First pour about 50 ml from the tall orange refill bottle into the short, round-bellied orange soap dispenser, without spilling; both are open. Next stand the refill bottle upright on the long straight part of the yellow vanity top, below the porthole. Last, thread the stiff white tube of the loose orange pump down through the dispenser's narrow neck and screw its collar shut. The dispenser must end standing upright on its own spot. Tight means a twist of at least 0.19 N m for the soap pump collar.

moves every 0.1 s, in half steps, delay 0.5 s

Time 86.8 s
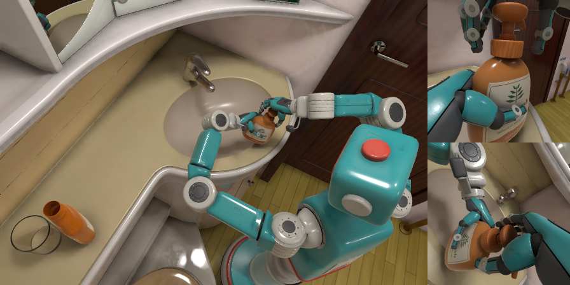C560 R561657365486599502430489571049t510501582i514560583m503561583r492561580l481561571e631637356 L560674366576559472454518413035t520493581i513447582m502449583r491450580l482454572e515668309

Rl501495501 Ll501500500
Rt500506500i500495500m500495500r500494500l500494500
Rt500505500i500495500m500495500r500495500l500495500
Rt500505500i500495500m500495500r500495500l500496500 Ll500502500
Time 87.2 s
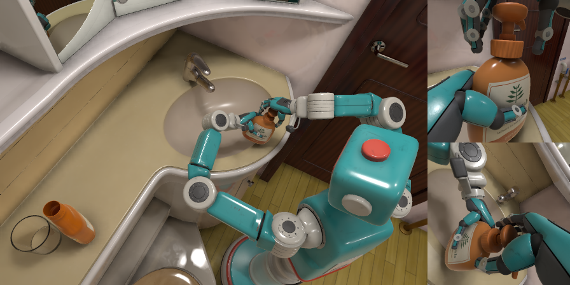C560 R561657364486599502430489571049t510501582i514560583m503561583r492561580l481561571e631637356 L560674366576559472454518413035t520493581i513447582m502449583r491450580l481454572e515668309

Ri500495500m500495500r500495500l500495500
Rt500504500i500495500m500495500r500495500l500495500
Rt500503500i500495500m500495500r500495500l500495500
Rt501500500i500499500m500501500r500496500 Ll501500500
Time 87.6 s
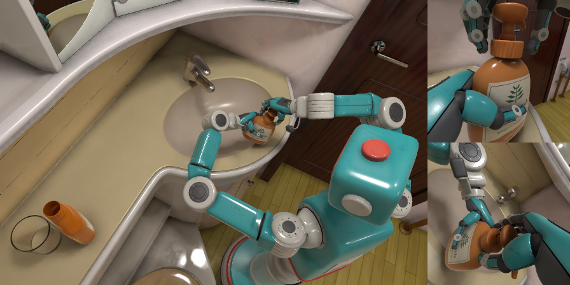C560 R561657364486599502430489571035t510509582i514554583m503555582r492554580l482554572e631637356 L560674366576559472454518413035t520493581i513447582m502449583r490450580l482453572e515668309

Rt502521494i500489498m500496499l500498500
Rt505538479i499479492m501490496
Rt506540474i499475489m501486495 Ll500503500
Rt504533483i499478492m501488496
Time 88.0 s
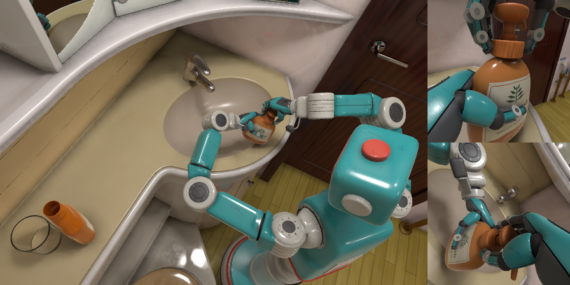C560 R561657365486599502430489571027t510512582i514549583m502549583r492547580l482548572e631637356 L560674366576559472454518413035t520493581i513447582m502449583r490450580l481454572e515668309

R502498503498508501500t504531483i500477491 L502496499503490500500
R502500506497516502500m500487496 L501496502506480501500l500499500
R502500506497522502500t505532482i498478492 L498498501506474501500
R500500507497524502500t506533481m500487495 L498498504506470501500
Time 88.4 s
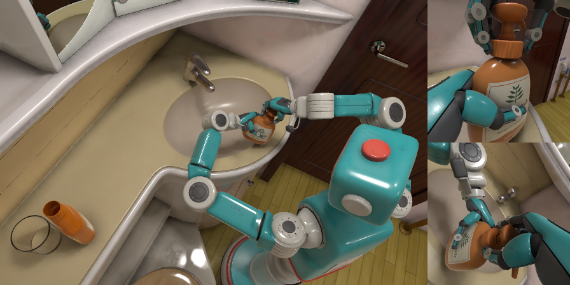C560 R561657364486599502430489571023t510517581i514550583m502550583r492545580l482546572e631637356 L560674366576559472454518413035t520493581i513447582m502449583r490450580l482453572e515668309

R500500507498526504500t509536476i493478490m500485494 L498498504507466503500l501503500
R500502507496528505500t510539471i496474488m500484494 L496500505508464504500
R500502510496532505500t510541466i498472486m501483493 L496500505508462504500
R498502511495534506500t509540467i499471486 L495498506510458503500l501500500
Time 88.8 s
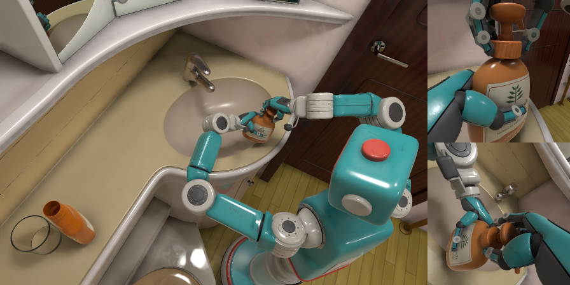C560 R561657365485599502437489577022t507517581i521546582m503550583r492545580l482546572e630636356 L560674367578559482464520409035t520493581i513447582m502449583r490450580l481453572e514668306

R500500510494534505500 L495498506510456503500
R500500510494534505500 L496498505510458503500
R500500510495532504500 L498500504510460503500l499502500
R500500510496532505500 L500500503512462503500
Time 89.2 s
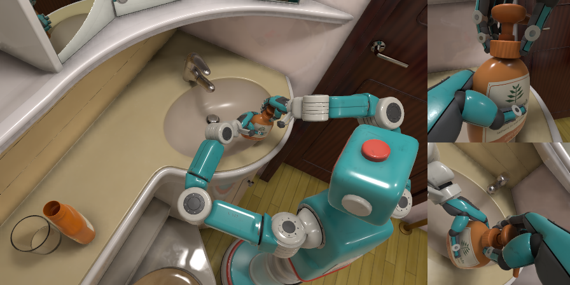C560 R560658367483598502454490588023t509517581i515549583m502550582r492545580l482546572e627635355 L558674369579561505487523404035t520493581i513447582m502449583r490451580l481454572e511666300

R500500510495532506500 L500500503512462503500
R498500511494536505500 L497500507512456503500i500531488l500499500
R498500511492538506500 L496498508514450502500
R498500511492540506500 L494498509517448503500
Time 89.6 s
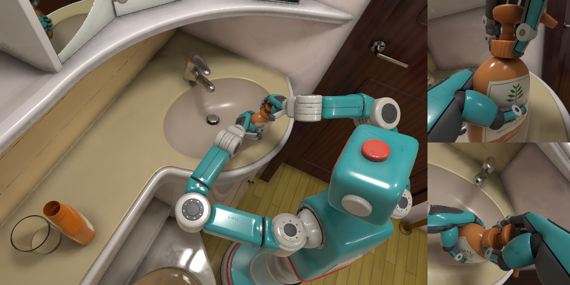C560 R559658370480598502477493597023t510517581i515549583m503550582r492545580l482546572e624634354 L557675371572562531516529406035t520493581i513447582m502449583r490451580l481453572e510662296

R499502513492540506500 L496498508517448503500r502508497l501501500
R499502513493538507500 L496498508515450504500
R500500510493534507500t512541468r500492498 L497498507514454502500
R500500507492532506500 L497498507514458502500r501507498l500502500
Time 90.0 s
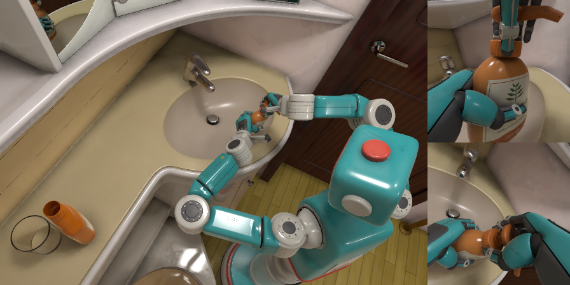C560 R558658372477597503502498600023t508516581i515548583m503550582r492545580l482546572e619634352 L555675374557560556542536417035t521493581i513447583m502449583r490451580l481453572e511667297

R500502507492530503500t518541467i498474487m499482493 L497498507513462501500
R500502507494528505500t519542465i498476488 L498498504511466502500e525514538
R501500504494526505500 L498500504511468502500
R502500503494524505500i498479489m500484493r501491497 L501500504510470503500i499529488m501515494r500507498l501504499
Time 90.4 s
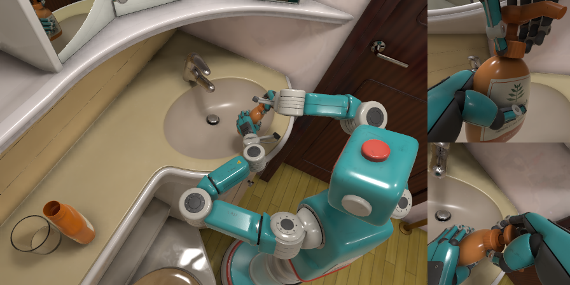C560 R557659375473596504529504596022t502517580i516546582m504550582r492546580l482546572e614635350 L553675376533555577566545440035t520493581i513447583m502449583r491450580l481453572e514673305

R502500503494520502500 L501500504508472501500
R504500502496514501500 L500500503506482501500
hold
L502498499
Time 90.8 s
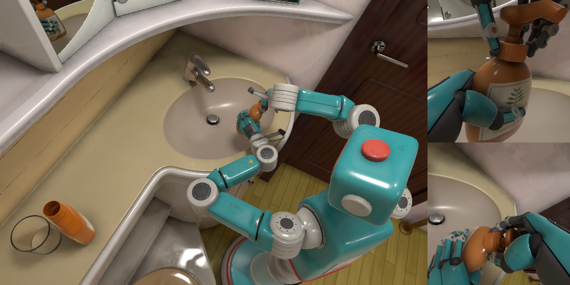C560 R556659377471596505547510588020t499516580i515543582m503549582r491546581l482546572e609636348 L552675378512548587578550462036t518494582i514448583m502449583r492449580l481452572e519677312

Rm498483492r501488496
Lm500515495l499504500
Rt517529488i498489495m499490497r501494498
Rt502503500i500499500m501499500r501500500
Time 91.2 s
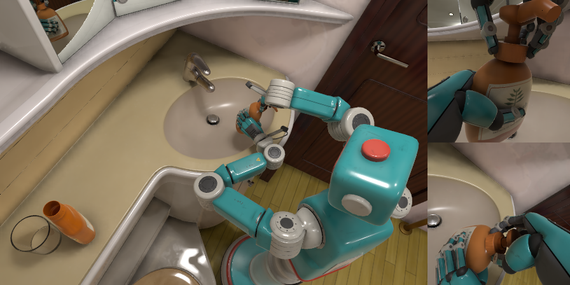C560 R556659378471595505555513583019t495517579i516541581m504549582r491547581l482546572e606636346 L551675379501545589581551473036t517494582i515448583m503448583r491449580l481452572e522679316

Rt500498500i500502500m501502500r500502500l500502500
Rt501496500i500504500m501504500r500504500l500505500
Rt505490501i500511501m501509500r500508500l500510500
Rt511484502i500519501m500514500r500512499l500512499 Lt503448462r500507499l501503500
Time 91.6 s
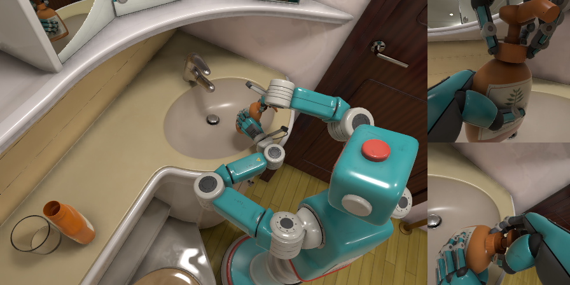C560 R556659378471595505554512583019t495517579i515541581m502550582r490547581l482546572e606636346 L551675379501545589581551473036t517494582i515448583m503448583r491449580l481452572e522679316

Rt511489503i499516501m499507500r501509500 L503498498500498500500
Rt510495502i498507500m499501500
Rt506500501r501501500 Li499530488r501507499l500499500
Rm499498500
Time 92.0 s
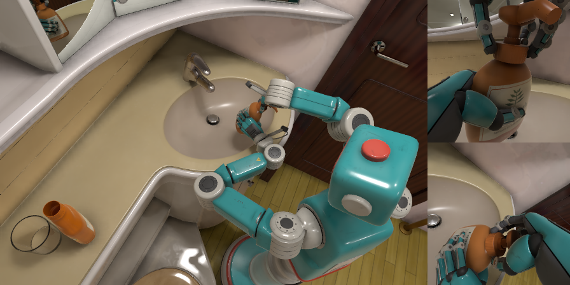C560 R556659378471596505555513583029t495511579i516546582m504555582r491552581l482552572e606636346 L551675379501545589582552474036t517494582i514448583m502448583r491449579l480452572e522679316

Rt502501500
Ll501502500
R505496496
R509486496500502503500
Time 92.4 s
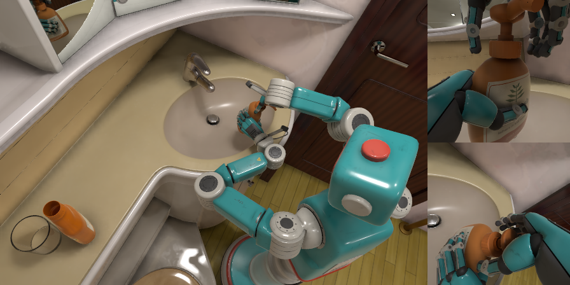C560 R556659378471596505555513582050t508501582i514560583m503561583r492561581l482560571e606636346 L551675379500545589582552474034t523493581i514448583m502449583r491451580l481454572e523679316

R515472494 Lt496449463m501514495r501507498l500499500
R520454493
R521448495
R516458495 Ll500501500
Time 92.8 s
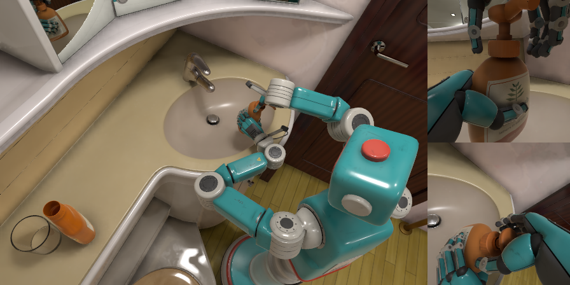C560 R556659378471596505555513582048t509502582i514560583m502560583r492561580l482560571e606636346 L551675379500545589582552474034t523493580i513448583m502450583r491452580l482454572e523679316

R512476496
L502498499
Ll500499500
R505500496
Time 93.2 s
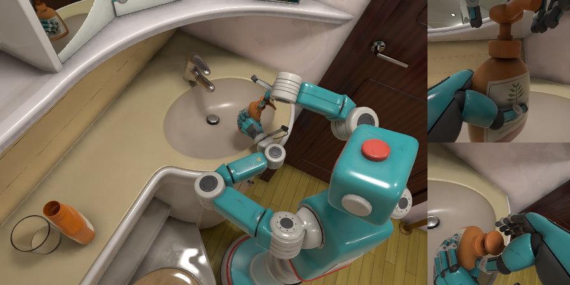C560 R559651377470595505556514582048t509502582i514560583m502560583r492561580l482560571e607633344 L551675379500545589582552474034t523493581i513448583m502450583r491452580l482454572e523679316

hold
Ll500501500
R512496496 L492496496500496500500
R521492495 L477496492502492499500
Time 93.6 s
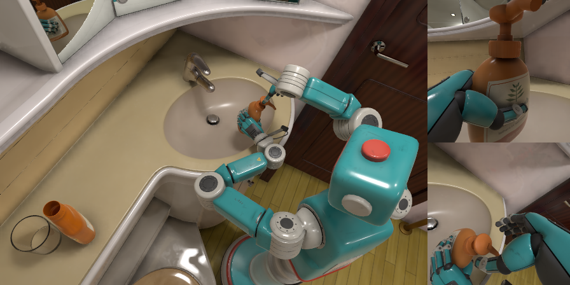C560 R560648377470595505556514582048t509502582i514560583m502560583r492561580l482560571e607631343 L551675379500545589582552474034t523493581i513448583m502450583r491452580l482454572e523679316

R534488493 L455494486502484496500
R546482492e543478508 L436490480502476496500e477488472
R553480491e550472504 L421488476502470496500t496448463l500499500e473484466
R553480491e547476500 L411488473504468495500e475484462
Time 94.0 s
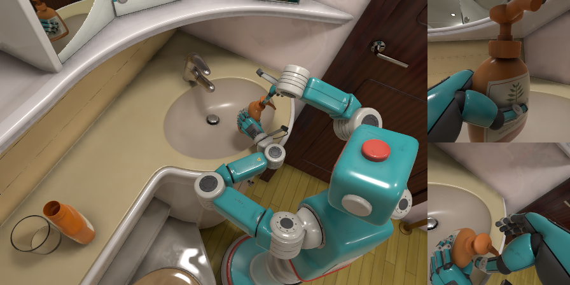C560 R560648377470595505556514582048t509502582i514560583m502560583r492561580l482560571e608631344 L550675379499545589582551475034t523493581i513448583m502450583r491452580l482454572e522679316

R541484492e534484500 L408488472504466495500e476486460
R528488494e520490498 L407488474504466495500r501507498l500502500e481486464
R518494497e510496500 L407488474504466495500e485488466
L407488474504466495500e488488469
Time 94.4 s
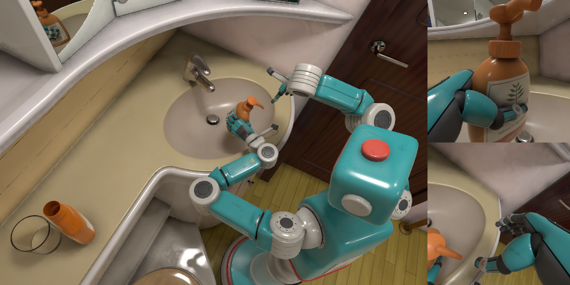C560 R568644376470595505556514582048t509502582i514560583m502560583r492561580l482560571e617627345 L537674375486544589586549489035t522493581i513448583m502450583r491452580l482454572e518677310

L407488474504464495500l501500500e490488475
L408488472503464493500e493488483
L411490468503466493500e493490480
L413492462504466495500r500507498l500503499e494492477
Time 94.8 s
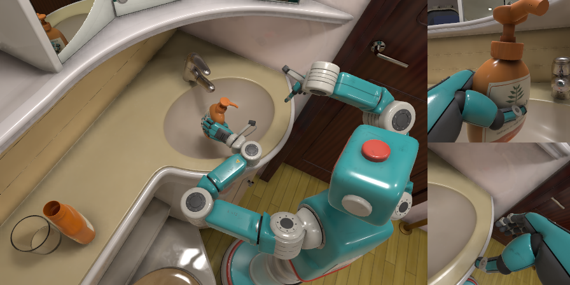C560 R574642375470595505556514582048t509502582i514560583m502560583r492561580l482560571e623624345 L517672370467542584588546512035t520494581i513448583m502449583r491451580l482454572e513674302

L416496452504466495500e495492479
L420500447504468495500e494492475
L423504442504468495500l501500500
L425504438504468495500
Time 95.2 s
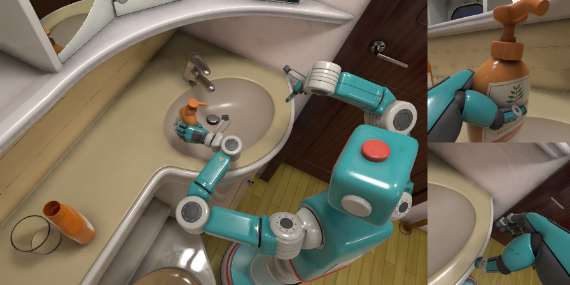C560 R574642375470595505556514582048t509502582i514560583m502560583r492561580l482560571e623623345 L496670364449542575584541534035t520494581i513448583m502449583r491451580l482453572e511671296

L424504436502468496500
L425504438502468496500l500503500
L425504438504468495500
L424504439504468495500
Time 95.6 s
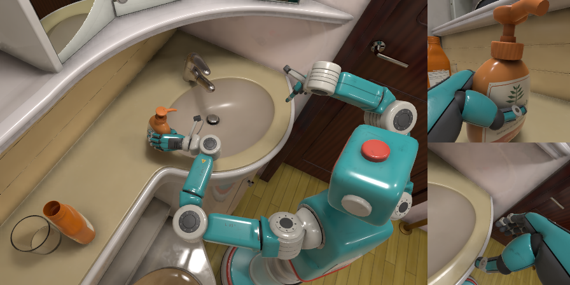C560 R574642375470595505556514582048t509502582i514560583m502560583r492561580l482560571e623624345 L478670354434543562575537554035t520494581i513448583m502449583r490451580l482454572e510669290

L423506437504468495500l500499500
L425506438504468495500
L432506443502472496500
L438508451502474496500r501506499l500503500
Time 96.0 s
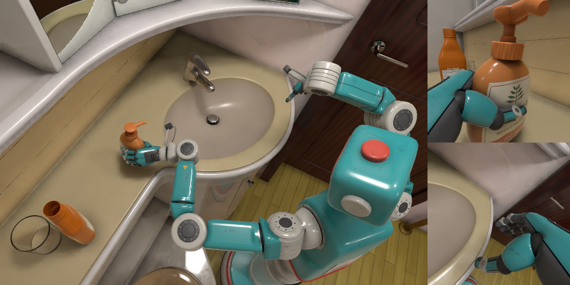C560 R574642375470595505556514582048t509502582i514560583m502560583r492561580l482560571e623624345 L461671340423544546562533571035t520494581i513448583m502449583r490451580l481454572e509668286

L451512466502480496500
L466518480500488497500
L481520494r501507498l501499500
L490520500500498500500
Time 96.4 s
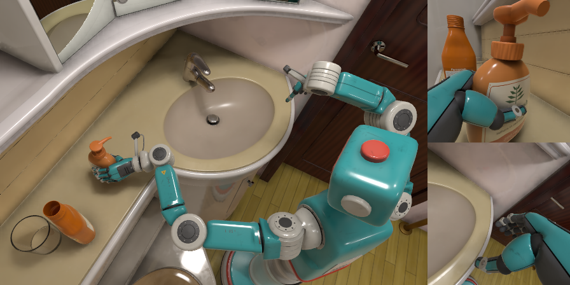C560 R574642375470595505556514582048t509502582i514560583m502560583r492561580l482560571e623624345 L445673328416546529546529584035t520494581i513448583m502449583r490451580l481453572e509668287

L498516501
L503510500l500503500
L504502499
hold
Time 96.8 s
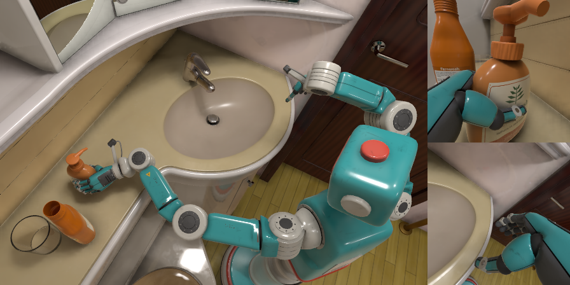C560 R574642375470595505556514582048t509502582i514560583m502560583r492561580l482560571e623624345 L436677323415548521538528588035t520494581i513448583m502449583r491451580l481454572e510670294

Ll501499500
hold
hold
L504502499t497458482i500518496m501509498r500504499l500501500
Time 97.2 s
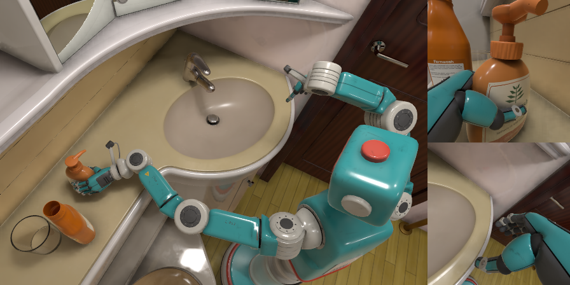C560 R574642375470595505556514582048t509502582i514560583m502560583r492561580l482560571e623624345 L435680323415548521537528589035t520494581i513448583m502449583r491451580l481454572e511670297

Lt498484498i500502500m500501500r500501500
Lt500503500i500499500m500499500r500498500l500498500
L503498498t499506500i501498500m500498500r500497500l500496500
Lt497510500i501493500m500493500r500491500l500490500
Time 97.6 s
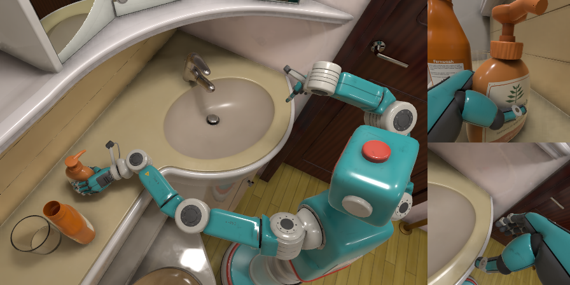C560 R574642375470595505556514582048t509502582i514560583m502560583r492561580l482560571e623624345 L435680323415548521537528589035t520493581i513448583m502449583r491451580l482453572e511670297

Lt492518498i501486499m501482499r501482500l499481496
Lt490515498m501485499l500484495
Lt491506499m501492499l500490496
Lt495498501
